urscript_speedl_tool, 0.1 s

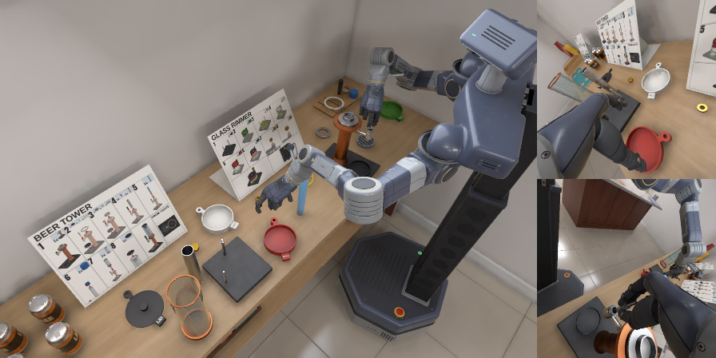R 391 910 1067, 2 100 1, -27 1 -96, 4, tips 14 36 124, 23 53 125, 6 56 126, -10 42 60, -22 40 54. L 21 1025 767, 0 100 0, 94 0 34, 96, tips 15 13 123, 24 -105 125, 7 -106 125, -10 -41 66, -22 -39 59. Base. Camera 1196, 0 76 65, 100 0 0

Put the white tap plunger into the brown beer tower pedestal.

speedl(in_tool([0.006, 0.002, 0.025, 0.00, 0.00, 0.00]), a=5) # right
rq_move(255) # right
set_thumb([0.000, 0.000, 0.000]) # right
set_index([0.000, 0.000, 0.000]) # right
set_middle([0.000, 0.000, 0.000]) # right
set_ring([0.000, 0.000, 0.000]) # right
set_little([0.000, 0.000, 0.000]) # right
speedl(in_tool([0.000, 0.000, 0.000, 0.00, 0.00, 0.00]), a=5) # left
rq_move(0) # left
set_thumb([0.000, 0.000, 0.000]) # left
set_index([0.000, 0.000, 0.000]) # left
set_middle([0.000, 0.000, 0.000]) # left
set_ring([0.000, 0.000, 0.000]) # left
set_little([0.000, 0.000, 0.000]) # left
set_base([0.000, 0.000, 0.00])
